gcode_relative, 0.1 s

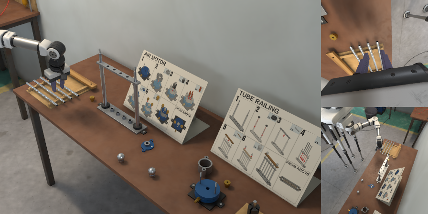R 655 57 129, 0 22 -97, -100 0 0, 33. Base. Camera -95 -1387 1117, 58 57 -58, 70 -71 0

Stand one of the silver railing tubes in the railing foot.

G91 G1 X-4.9 Y10.0 Z-16.2 A1.0 B-0.3 C0.0 S32.8
